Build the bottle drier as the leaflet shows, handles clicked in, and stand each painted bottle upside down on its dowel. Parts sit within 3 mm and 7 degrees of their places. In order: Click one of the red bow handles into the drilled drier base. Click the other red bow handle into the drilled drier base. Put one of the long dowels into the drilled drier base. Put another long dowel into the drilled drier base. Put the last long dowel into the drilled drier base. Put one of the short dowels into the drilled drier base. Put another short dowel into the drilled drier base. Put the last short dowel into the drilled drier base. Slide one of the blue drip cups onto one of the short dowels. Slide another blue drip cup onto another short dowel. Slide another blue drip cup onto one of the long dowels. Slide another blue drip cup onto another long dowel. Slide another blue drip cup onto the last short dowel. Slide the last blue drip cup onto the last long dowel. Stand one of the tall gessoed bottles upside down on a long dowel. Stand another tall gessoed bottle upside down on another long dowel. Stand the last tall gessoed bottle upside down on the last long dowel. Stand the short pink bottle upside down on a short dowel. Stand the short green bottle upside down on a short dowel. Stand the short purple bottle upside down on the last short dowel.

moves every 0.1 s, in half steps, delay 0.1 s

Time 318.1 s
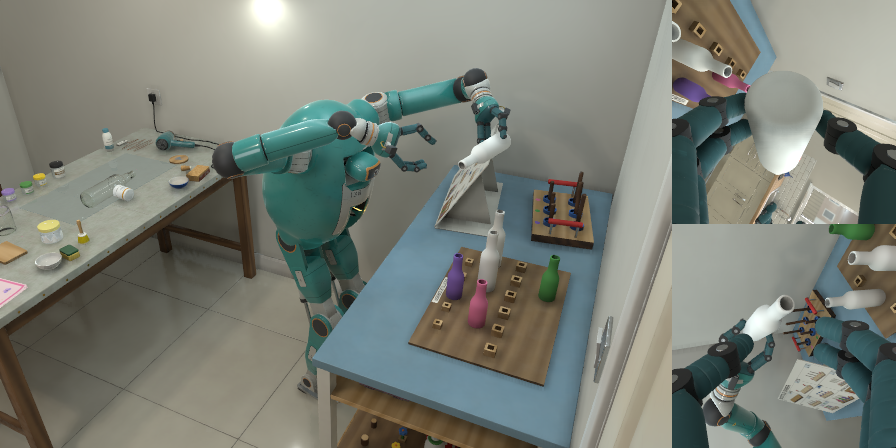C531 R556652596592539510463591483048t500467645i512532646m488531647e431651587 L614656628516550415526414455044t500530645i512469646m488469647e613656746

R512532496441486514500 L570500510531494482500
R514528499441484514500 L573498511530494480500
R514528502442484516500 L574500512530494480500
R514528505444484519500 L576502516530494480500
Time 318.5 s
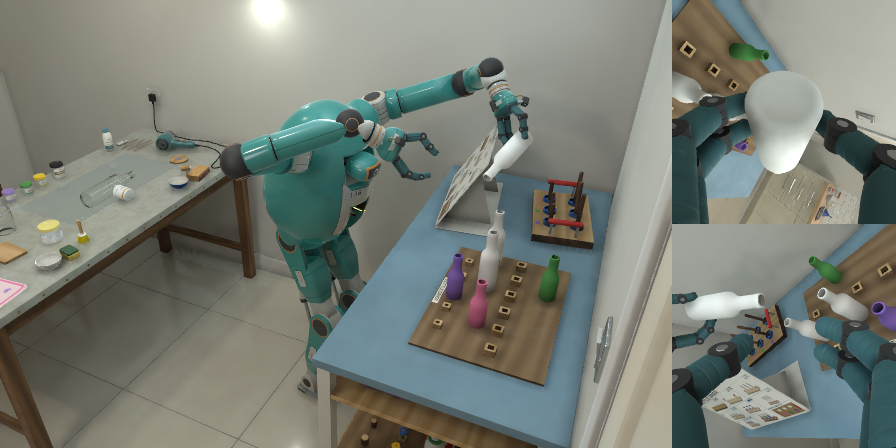C531 R558658595587550500460570440048t500467645i512532646m488531647e437651585 L630656631528566430517425436044t500530645i512469646m488469647e610649739

R514528505445482520500 L579502519531494477500
R512528506445482520500e538494491 L581504522531492477500
R508526504450482520500e531490495 L582506527529492479500
R502524503457484519500 L584506530528494477500
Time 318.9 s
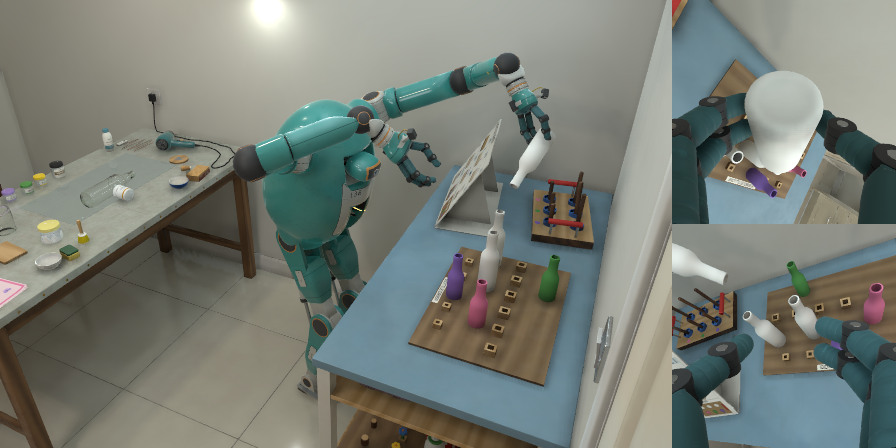C531 R560664595581558489462537415048t500467645i512532646m488531647e446650582 L645657634540574446510438422044t500530645i512469646m488469647e606645731

R498518501466486515500 L582502534525494474500
R497520500477490512500 L583514538525494474500
R496512498486494508500 L584514543525494474500
R499504498492496503500 L582514544525494474500
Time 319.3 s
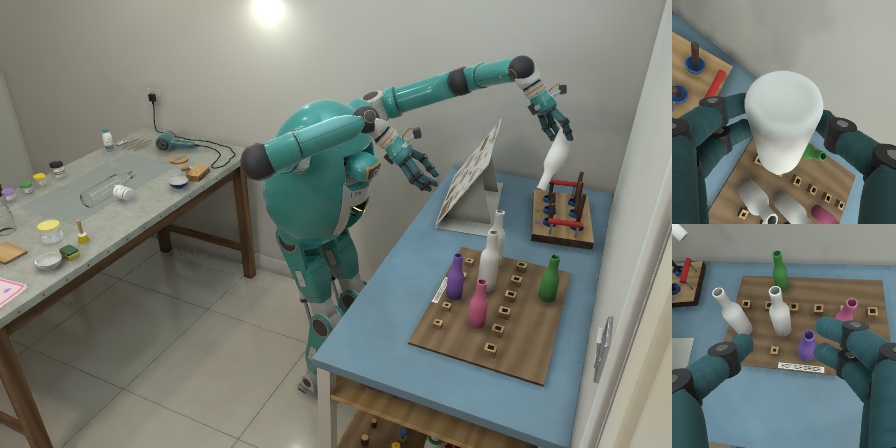C531 R561669595575563480470505405048t500467645i512532646m488531647e450650581 L664659642555576465505455411044t500530645i512469646m488469647e604644725

L579516543527494473500
L575518544527494473500
L567518540525496474500
L560520538525494474500
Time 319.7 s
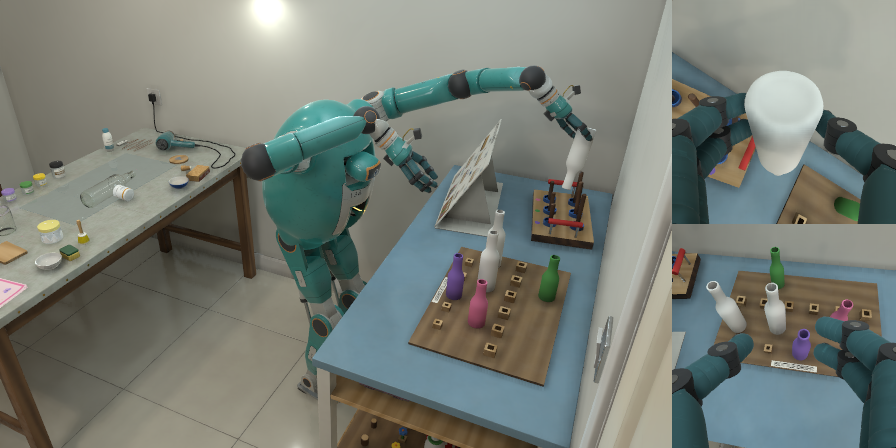C531 R560670595573564478472500404048t500467645i512532646m488531647e450650581 L684663653572567484501476403044t500530645i512469646m488469647e604647723

L548522532524494475500
L534522522520496480500
L521516515516496485500
L509512506512496489500
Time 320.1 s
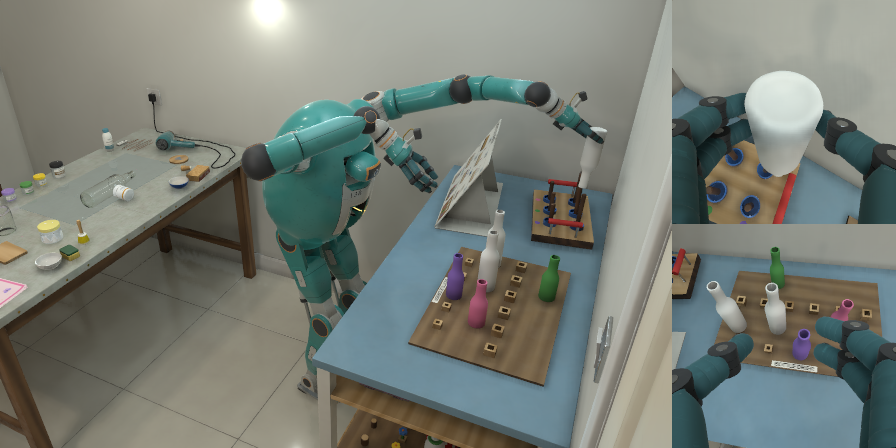C531 R561670595573564478472500404048t500467645i512532646m488531647e450650581 L695667661583555498502493400044t500530645i512469646m488469647e606650722

L502508503508498491500
L500504500505498496500
hold
L498500501
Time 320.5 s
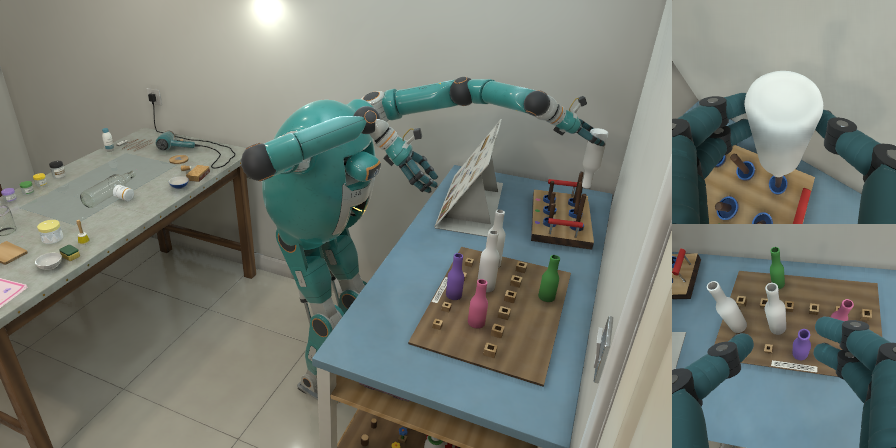C531 R560670595573564478472500404048t500467645i512532646m488531647e450650581 L697669662587550503504500400044t500530645i512469646m488469647e606652721

L498500501
hold
hold
L498518497
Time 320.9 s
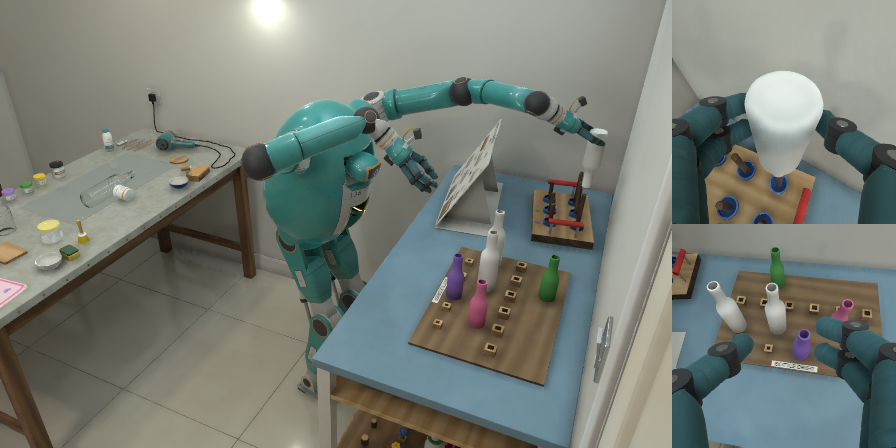C531 R560670595573564478472500404048t500467645i512532646m488531647e450650581 L697669662586550504505500400044t500530645i512469646m488469647e606652721

L496536495
L499544498499500498500
L500538500
L501522502
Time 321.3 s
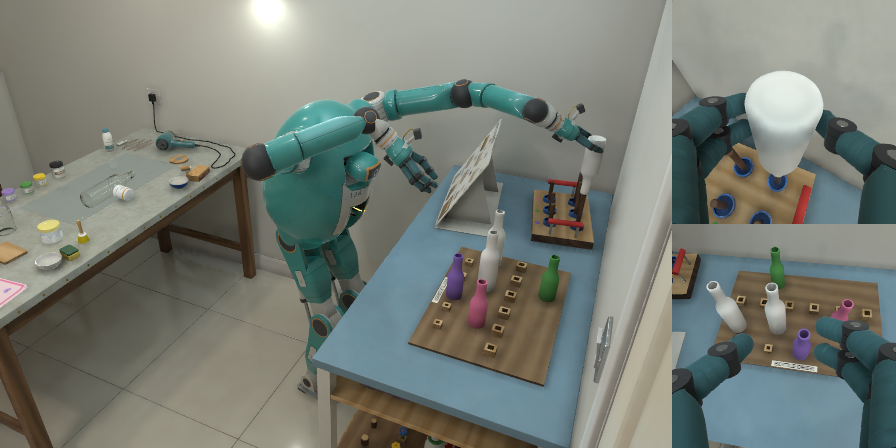C531 R560670595573564478472500404048t500467645i512532646m488531647e450650581 L696676661587550504505499400044t500530645i512469646m488469647e607654722

L500506500
hold
hold
L500520500
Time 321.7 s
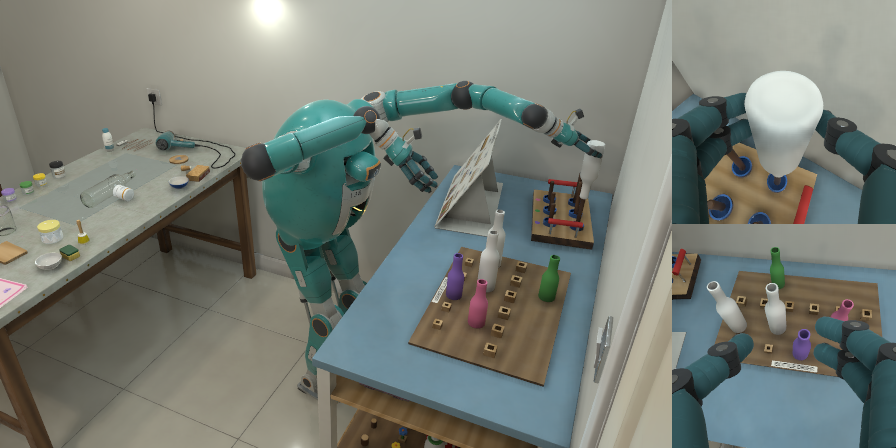C531 R560670595574564478472500404048t500467645i512532646m488531647e450650581 L697679661587549504505499400044t500530645i512469646m488469647e608656723

L498544501
L498564501
L500570500
L500572500
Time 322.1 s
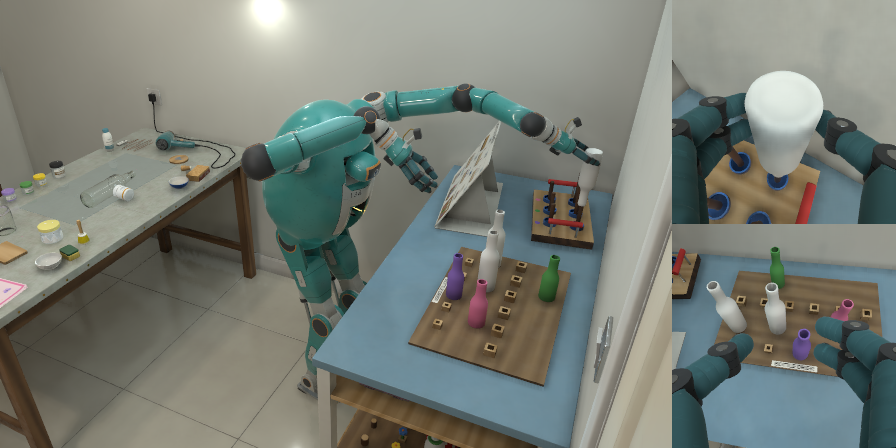C531 R561670595573564478472500404048t500467645i512532646m488531647e450650581 L696687661587549504505499400044t500530645i512469646m488469647e609659724

L498564501
L498552501
L498538501
L499520498
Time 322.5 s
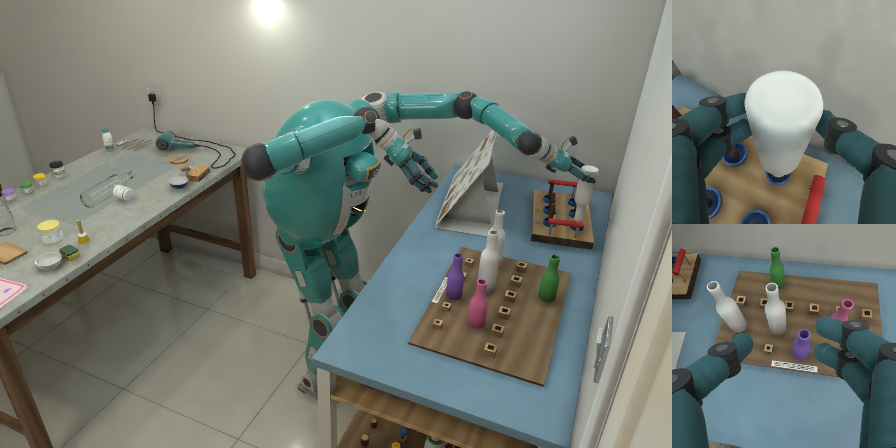C531 R561670595573564478472500404048t500467645i512532646m488531647e450650581 L697701662587549504505499400044t500530645i512469646m488469647e610665725

L500506500
hold
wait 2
L500502500
L501506502
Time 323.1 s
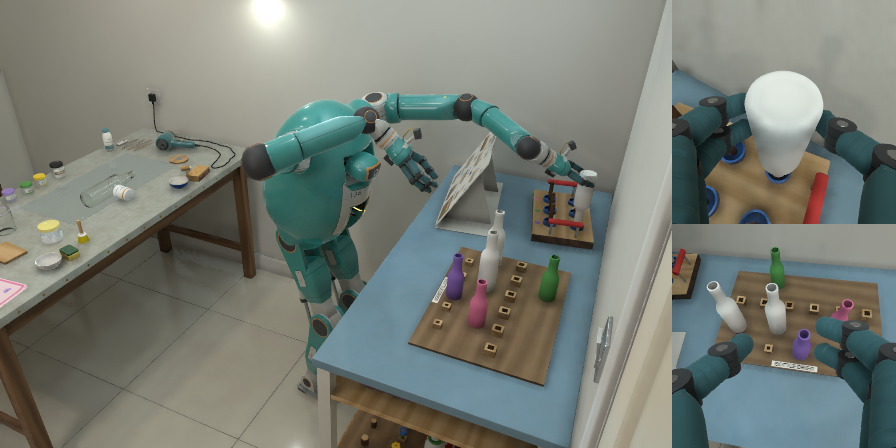C531 R560670595573564478472500404048t500467645i512532646m488531647e450650581 L697704661587549504505499400044t500530645i512469646m488469647e610667724

L500508500
L500506500
L500506500
L500506500
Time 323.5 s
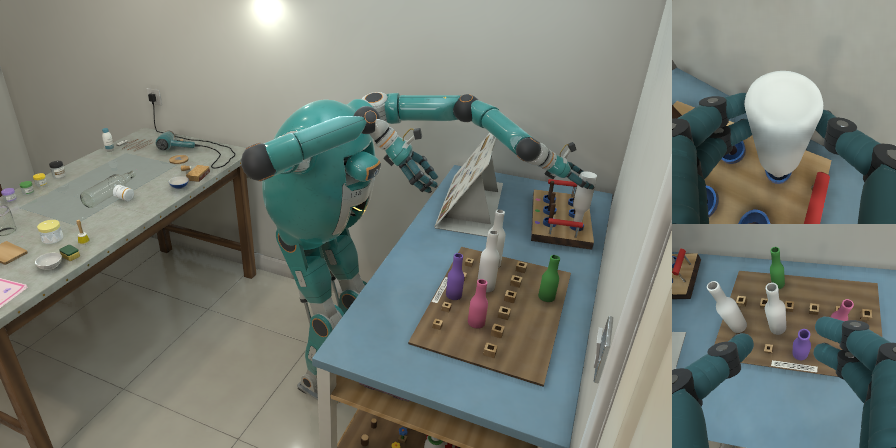C531 R561670595573564478472500404048t500467645i512532646m488531647e450650581 L697706662587549504505499400044t500530645i512469646m488469647e611668724

L498504501
L498502501
L500502500
hold
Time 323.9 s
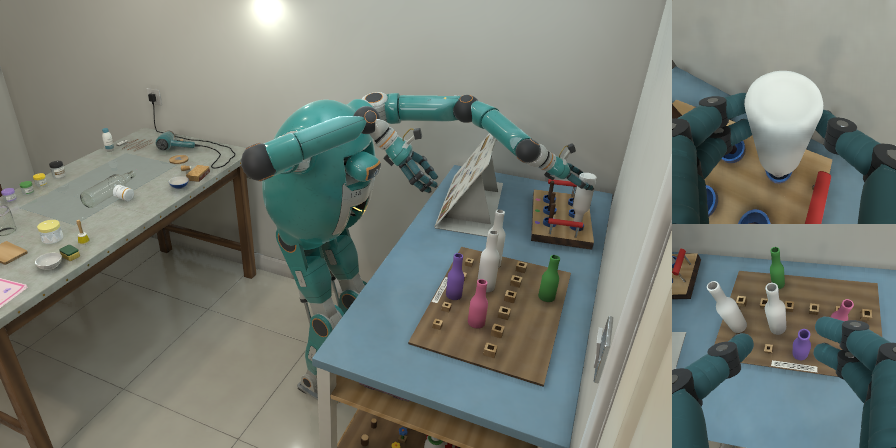C531 R560670595573564478472500404048t500467645i512532646m488531647e450650581 L697707662587549504505499400044t500530645i512469646m488469647e611668725

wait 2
Lt500477493i500520495m500520494
R503500500
R519506499501500502500 L500500500
R541510495502500506500 L500498500t500482495i500515496m500515496
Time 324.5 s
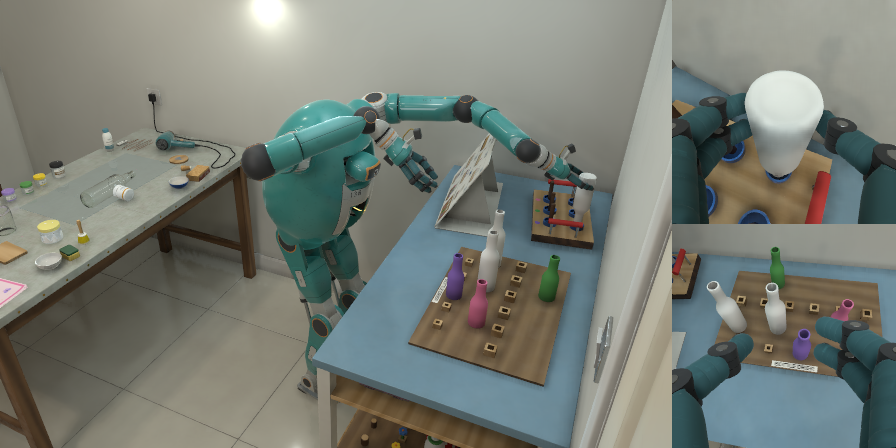C531 R560670595573564478472500404048t500467645i512532646m488531647e450650581 L697707662587549504505499400044t500530645i512469646m488469647e611668724

R561516492504500512500 Lt500494499i500505499m500505499
R574520490505502516500 Lt500501500i500499500m500499500
R583524488505502521500 Lt500502500i500498500m500498500
R588528487505500524500 Lt500503500i500497500m500497500
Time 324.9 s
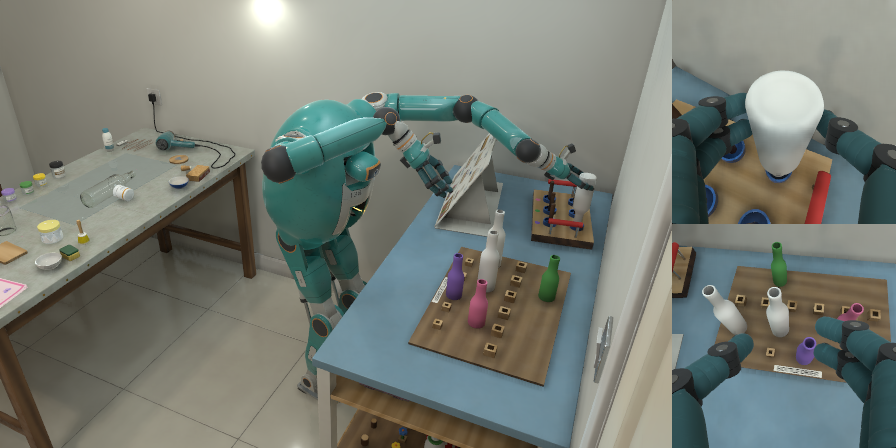C531 R573674593568571480472500404048t500467645i512532646m488531647e466651580 L697707662587549504505499400047t500532646i512468646m488468647e611668724

R586536489506500525500 Lt500503500i500496500m500496500
R584542490507500527500e611502530 Lt500510500i500491500m500492500
R577546490506500525500 Lt500508500i500494500
R570550490505500524500 L500496500
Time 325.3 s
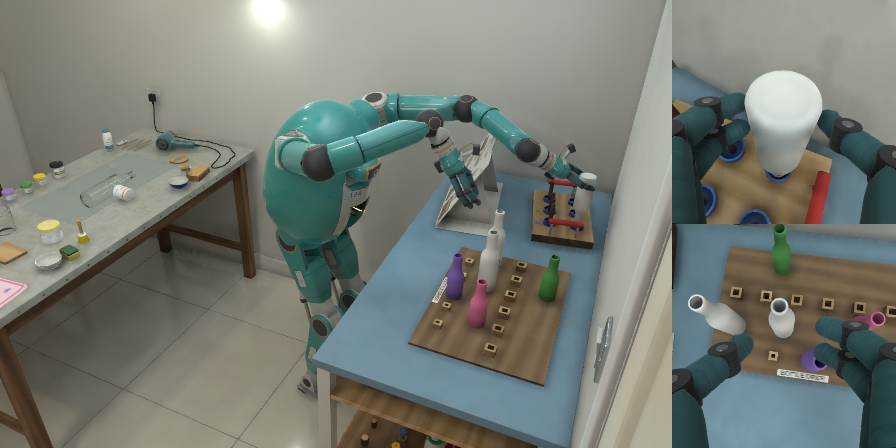C531 R592682591552584485472500404048t500467645i512532646m488531647e491652584 L697706662587549504505499400056t500536646i512463646m488464647e611668724

R556552491505500521500 L500478500m500498500
R541546492505502516500 L500456500
R525538494505502514500 L500442500
R513532498503500510500 L500438500t500503500i500497500m500497500
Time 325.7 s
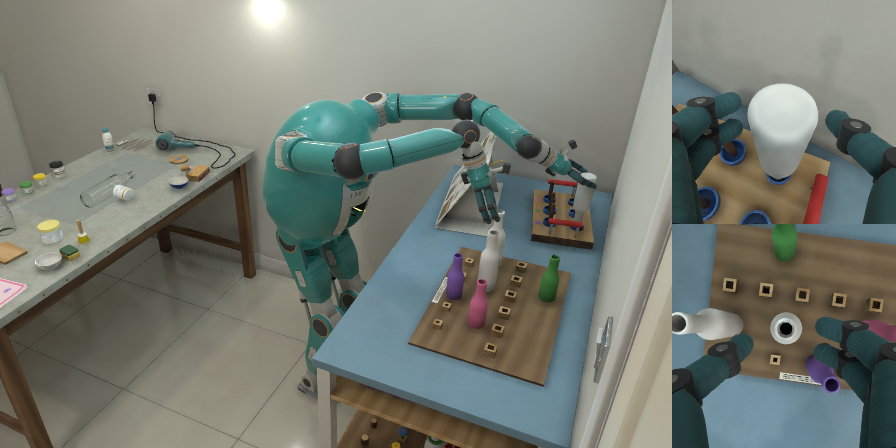C531 R604693589538592489472500404048t500467645i512532646m488531647e510655592 L697702662587549504505499400065t500542646i512460646m488459647e610666725

R506518498 L500442500501502502500
L497448500502504503500
L488452501503512508500
L479454505504520512500
